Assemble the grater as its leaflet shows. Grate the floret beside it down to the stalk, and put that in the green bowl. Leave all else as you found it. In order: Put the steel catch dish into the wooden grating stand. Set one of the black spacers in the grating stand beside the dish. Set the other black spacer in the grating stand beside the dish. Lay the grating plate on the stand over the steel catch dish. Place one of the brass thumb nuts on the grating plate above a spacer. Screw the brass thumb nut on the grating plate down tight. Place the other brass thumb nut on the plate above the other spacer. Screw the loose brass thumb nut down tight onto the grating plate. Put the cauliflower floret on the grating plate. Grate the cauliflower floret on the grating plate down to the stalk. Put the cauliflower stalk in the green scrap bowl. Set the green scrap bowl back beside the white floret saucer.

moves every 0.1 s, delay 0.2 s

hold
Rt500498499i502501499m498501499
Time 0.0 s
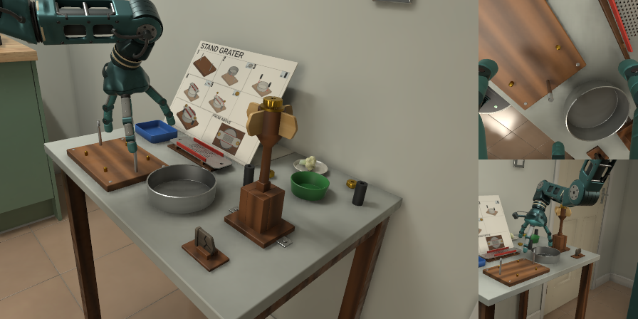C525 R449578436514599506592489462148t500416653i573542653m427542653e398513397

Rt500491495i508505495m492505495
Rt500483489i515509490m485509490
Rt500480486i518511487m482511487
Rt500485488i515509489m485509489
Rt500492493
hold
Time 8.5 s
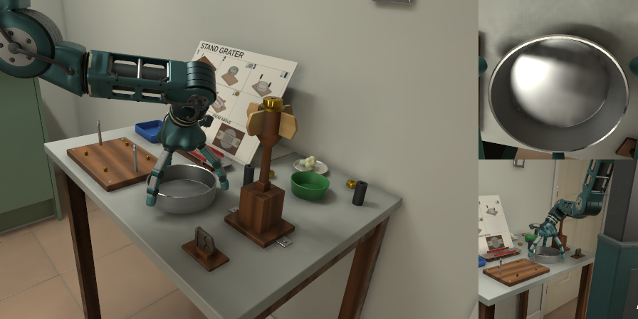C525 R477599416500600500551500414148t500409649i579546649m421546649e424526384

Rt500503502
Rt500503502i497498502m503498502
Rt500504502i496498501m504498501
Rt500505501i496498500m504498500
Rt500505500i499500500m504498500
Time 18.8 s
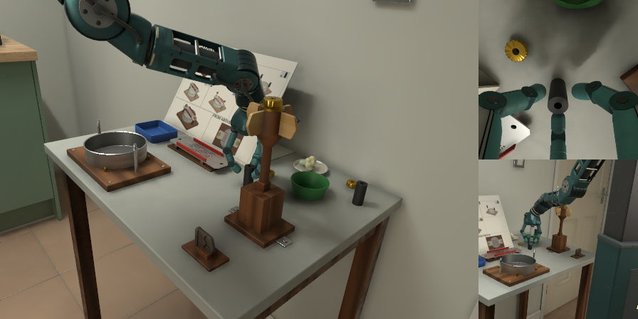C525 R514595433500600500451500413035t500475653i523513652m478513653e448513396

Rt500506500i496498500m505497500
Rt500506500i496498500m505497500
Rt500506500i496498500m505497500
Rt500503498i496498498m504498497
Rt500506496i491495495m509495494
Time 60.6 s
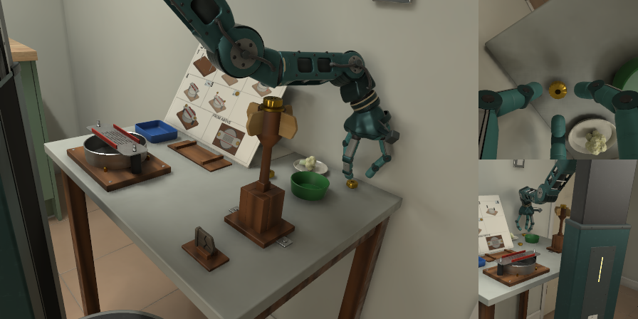C525 R579595439500600500403500525045t500470653i526515652m473515652e502528418

R500520502
R500514501
R500506500
hold
hold
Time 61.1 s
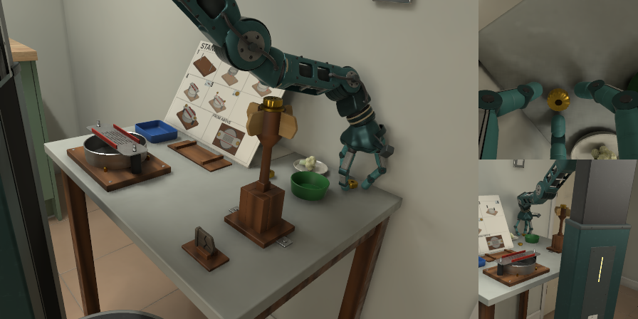C525 R579603441500600500403500525045t500470653i526515652m473515652e505524420

Rt500505500i496498500m503498500
hold
Rt500506500i496498500m504498500
Rt500506500i496498500m504498500
Rt500505500i496498500
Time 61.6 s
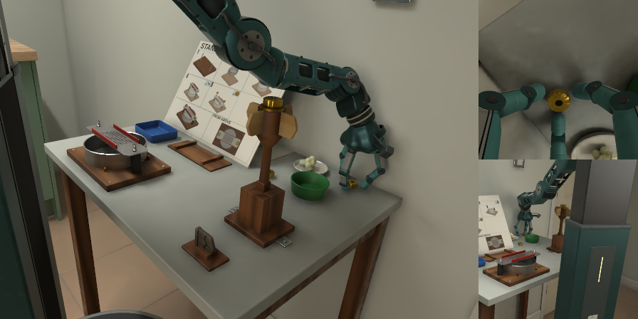C525 R579603440500600500403500525037t500475653i523513652m476514652e505524420

Rt500506500i496498500m504498500
Rt500506500i496498500m504498500
Rt500506500i496497500
R499501500t500500499i500500499m504498501
Rt500499499i500500499m504498500
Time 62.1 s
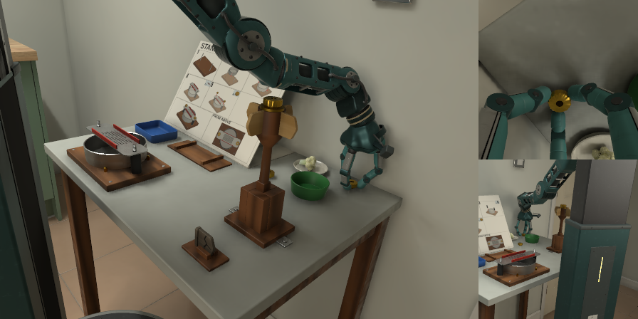C525 R579603440500600500403500525025t500482653i519511653m481511652e505524420

Rm504497500
Rt500505499i495497499m503498499
Rt500509497i490494496m508496496
Rt500512495i485491493m513493493
Rm513492492
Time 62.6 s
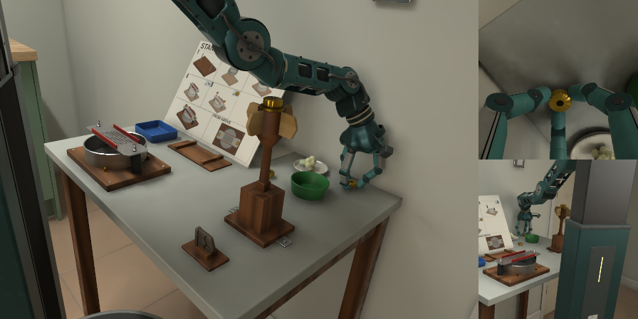C525 R579603441500600500403500525023t500482653i519511653m484509653e504525420

Rt500511495i485492493
hold
Rm512493494
hold
R500499500
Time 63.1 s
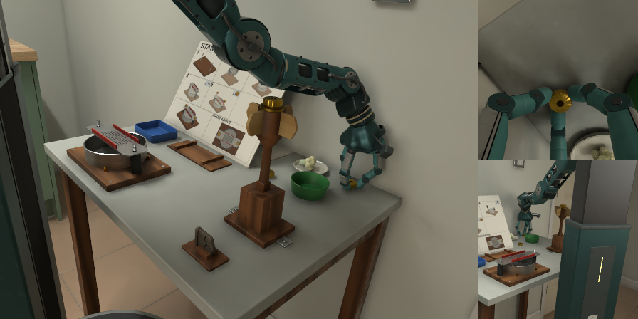C525 R579604440500600500403500525021t500483652i519511652m485509652e505524420

R501496500
R499490501
R496484503500499500500
R488478506500498500500
R481472509500496500500
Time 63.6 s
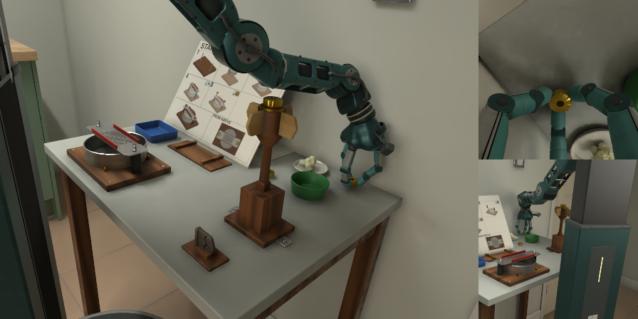C525 R578601441500600500403500525021t500483652i519511652m485509652e504525419

R472470513500495500500
R466469517500494500500
R464472517500494500500
R468477516500494500500i485492493m512494494
R475484512500495501500i484492493m512494494
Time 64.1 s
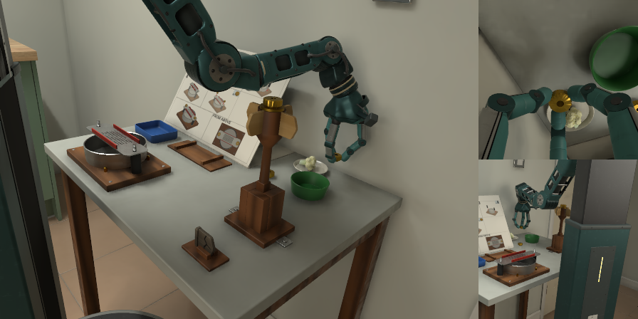C525 R564585447501600500401501516021t500483652i519511652m485509652e489536418

R483489509500496501500i484493493m512494494
R490494505i484493492m512494494
Ri484493492m512494494
R500499500i484493492m512494494
Ri484493492m512494494
